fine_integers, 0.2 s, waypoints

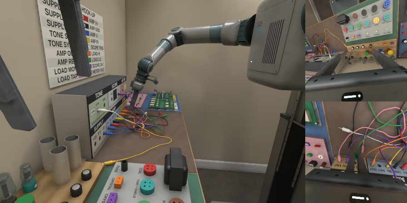R 650 -303 58, 31 -1 -95, 3 100 0, 10. L 617 384 314, 3 -33 -94, 9 94 -33, 128. Base. Camera 463 610 367, 6 -96 -28, -100 -8 3
65018,-30349,5812,368,28270,-48,1024,61684,38399,31402,1254,30554,-5163,12800,0,0,0

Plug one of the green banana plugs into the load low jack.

65295,-30397,5584,264,28236,-39,16,61638,38436,31386,1288,30635,-5215,12800,-19,-1,-2
